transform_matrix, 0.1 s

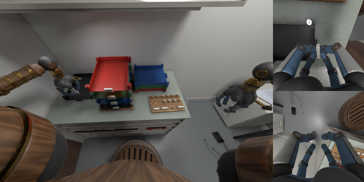R 438 -561 213, -9 -9 -99, 35 93 -12, 38, tips 0 -29 179, 28 0 179, 0 29 179, -29 0 179. L 491 551 153, -1 0 -100, -57 -82 0, 13, tips 0 17 177, 16 -4 176, 2 -16 176, -15 3 176. Base. Head 5 54. Camera 107 7 764, 59 5 -81, 9 -100 0
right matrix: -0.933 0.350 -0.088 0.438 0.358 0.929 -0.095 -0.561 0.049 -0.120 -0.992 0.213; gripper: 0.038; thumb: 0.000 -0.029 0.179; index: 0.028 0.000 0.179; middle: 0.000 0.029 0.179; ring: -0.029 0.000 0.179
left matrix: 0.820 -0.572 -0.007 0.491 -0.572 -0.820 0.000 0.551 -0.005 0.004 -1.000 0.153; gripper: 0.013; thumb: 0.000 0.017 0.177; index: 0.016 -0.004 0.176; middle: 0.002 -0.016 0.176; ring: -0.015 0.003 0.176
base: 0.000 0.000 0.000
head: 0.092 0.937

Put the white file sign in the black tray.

right index: 0.029 0.000 0.179; ring: -0.028 0.001 0.179
left matrix: 0.817 -0.577 0.000 0.494 -0.577 -0.817 0.002 0.575 -0.001 -0.001 -1.000 0.106; gripper: 0.000; thumb: 0.002 0.005 0.170; index: 0.004 0.009 0.169; middle: -0.009 -0.004 0.169; ring: -0.005 -0.010 0.170
